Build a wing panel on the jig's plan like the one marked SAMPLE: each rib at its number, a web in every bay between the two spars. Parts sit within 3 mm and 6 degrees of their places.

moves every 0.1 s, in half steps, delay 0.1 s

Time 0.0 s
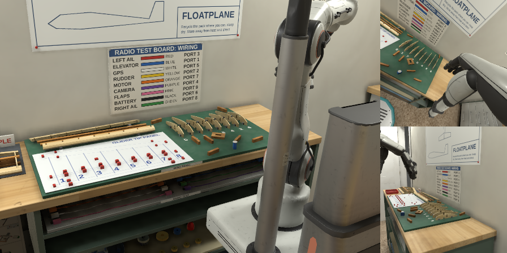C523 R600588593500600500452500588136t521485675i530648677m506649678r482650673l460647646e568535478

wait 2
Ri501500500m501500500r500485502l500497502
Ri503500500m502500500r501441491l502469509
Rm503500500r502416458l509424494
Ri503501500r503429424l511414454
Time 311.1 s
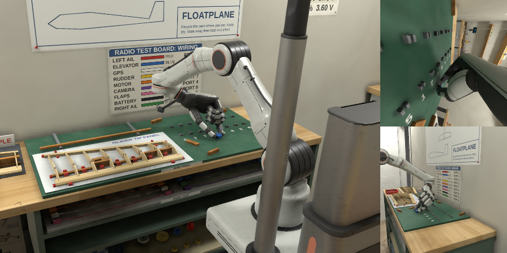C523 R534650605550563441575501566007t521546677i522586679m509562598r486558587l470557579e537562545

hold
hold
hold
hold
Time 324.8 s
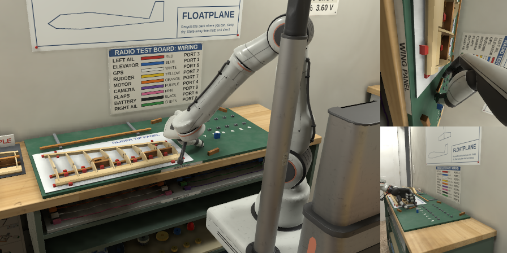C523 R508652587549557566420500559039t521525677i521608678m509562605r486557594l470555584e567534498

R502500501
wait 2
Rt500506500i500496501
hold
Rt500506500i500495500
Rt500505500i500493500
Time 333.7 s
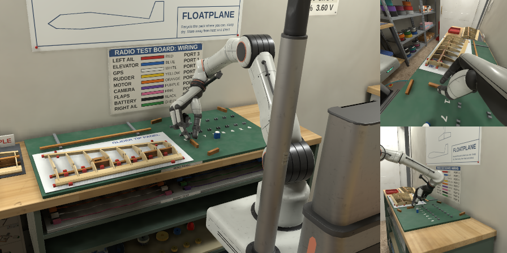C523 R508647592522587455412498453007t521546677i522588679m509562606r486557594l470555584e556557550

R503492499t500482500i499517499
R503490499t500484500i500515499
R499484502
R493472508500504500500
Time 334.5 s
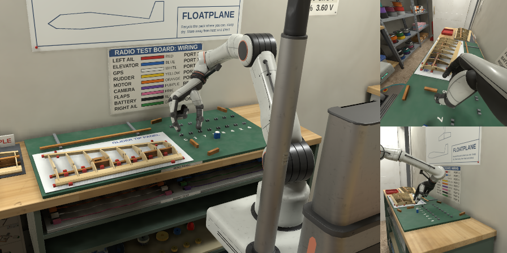C523 R505640597515587453406499467039t521524677i521609678m509562606r486557594l470555584e558555549

R489494517506536502500
R493494514506536502500
R493494514506536502500
R493496514506536500500
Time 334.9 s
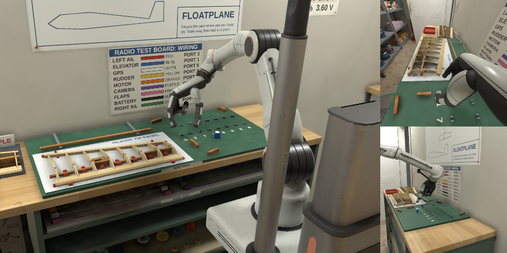C523 R501639601501588453400499496040t521524677i521609678m509562606r486557594l470555584e562551545

R493498514506538500500
R491498514506538500500
R491496514504536499500
R491496514504536499500
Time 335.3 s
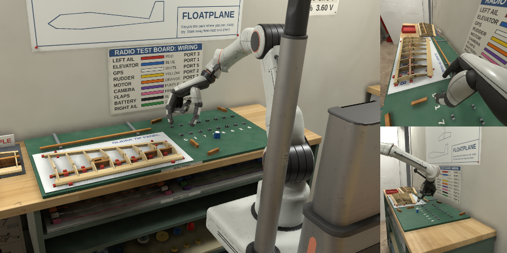C523 R499638604490589456402499520040t521524677i521609678m509562606r486557594l470555584e565546538

R491498514506536500500
R492498512506536500500
R492498512505536498500
R492498512505538498500
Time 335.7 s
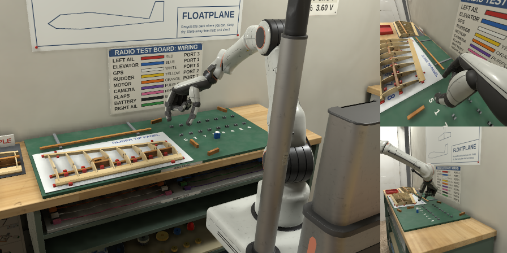C523 R496638608480590462411500546040t521524677i521609678m509562606r486557594l470555584e567542530

R490498511505538498500
R490498511505536498500
R490498511505536498500
R490500511506536496500
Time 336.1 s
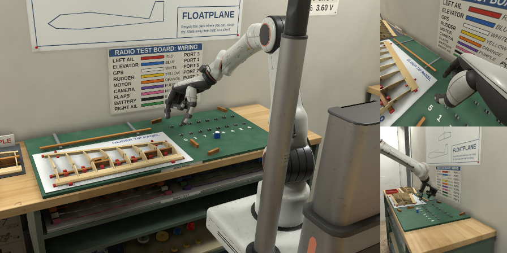C523 R493638612472591470427500568040t521524677i521609678m509562606r486557594l470555584e568538522

R490500511506536496500
R490498511506536496500
R490498511504536495500
R488498510503536497500
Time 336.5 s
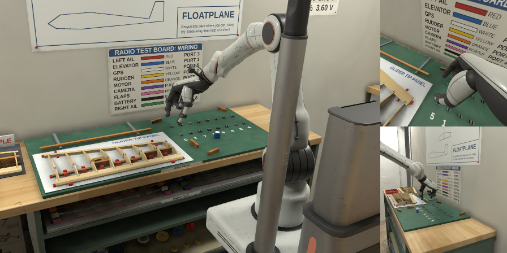C523 R490638615468593480448500585040t521524677i521609678m509562606r486557594l470555584e568536516

R488500510503536497500
R488498510504532495500
R488496509504528495500
R489498507503526497500
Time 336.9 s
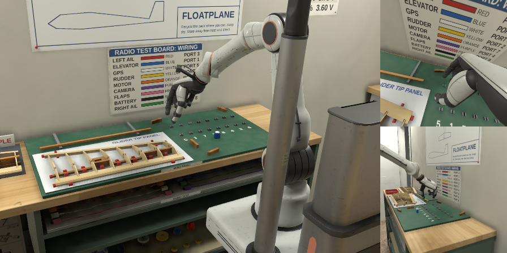C523 R487638618467594489470500595040t521524677i521609678m509562606r486557594l470555584e567536512

R491498507503524497500
R491498507501524496500
R491498507501522498500
R489500507501522498500
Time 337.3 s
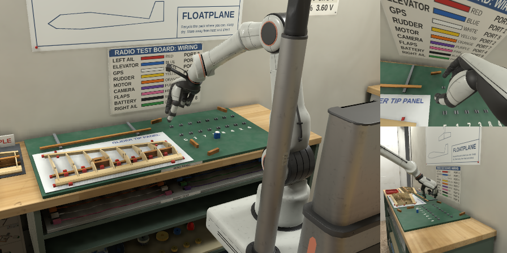C523 R485638621467594496488500599040t521524677i521609678m509562606r486557594l470555584e565536512

R489500507501524496500
R488500509499528496500
R488500510499532496500
R487502512499536496500
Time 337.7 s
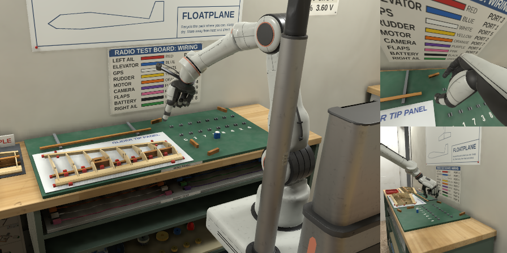C523 R482638624469595503510500599040t521524677i521609678m509562606r486557594l470555584e562537513

R486500514499536496500
R486500514500534494500
R485502514500536494500
R485502514499536496500
